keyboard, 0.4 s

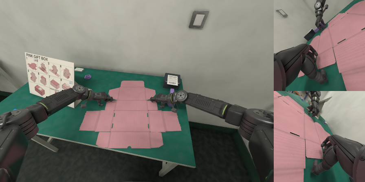R 130 586 445, -22 97 13, -83 -26 49, 32, tips 13 9 91, 13 70 91, 5 37 62, -8 34 56, -18 33 50. L -203 587 455, 25 97 8, -92 26 -30, 32, tips 13 -9 91, 13 -70 92, 5 -37 63, -8 -34 56, -18 -33 50. Base. Camera 602, 0 71 70, 100 0 0

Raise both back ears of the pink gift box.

R> a11 f7 s1 x1 L> d11 f7
